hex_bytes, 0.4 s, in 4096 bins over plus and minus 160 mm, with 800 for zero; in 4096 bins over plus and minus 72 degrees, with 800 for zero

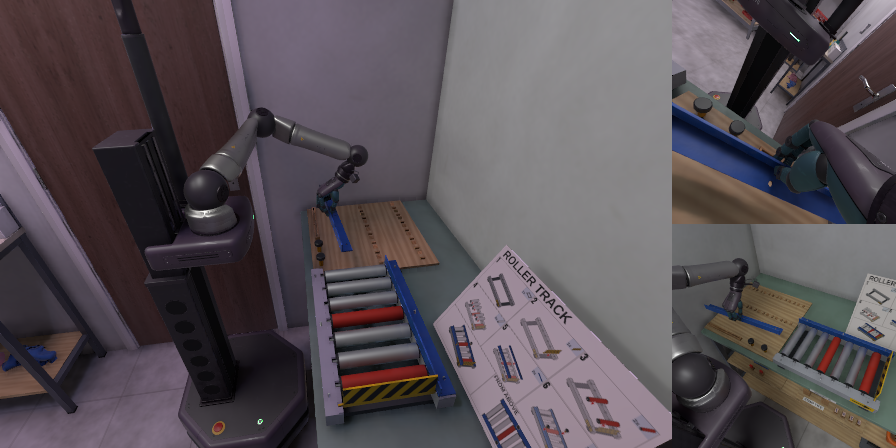R -47 621 1041, 0 100 0, -99 0 -13, 0, tips 14 39 124, 24 52 125, 5 54 125, -10 42 56, -22 42 51. Base. Camera 745, -2 55 84, 100 3 0

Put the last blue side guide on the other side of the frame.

A2884C5FD8057EB634FE7800800800800800800800800800800800800800800800800800800
